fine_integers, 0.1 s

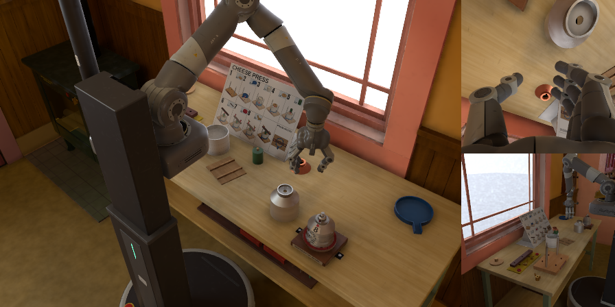R 457 -274 150, -3 3 -100, -49 87 4, 60, tips 0 -43 176, 30 40 178, 0 41 178, -30 40 178. Base. Camera -569 -915 1219, 54 55 -64, 68 -73 -5
45671,-27361,14995,7847,-30245,-588,6041,0,-4252,17593,3034,3997,17755,0,4120,17801,-3034,4020,17764,0,0,0

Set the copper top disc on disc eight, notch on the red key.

49811,-23162,13356,11249,-29208,-584,6049,0,-4245,17598,3034,4005,17761,0,4131,17793,-3034,3979,17770,20,0,2
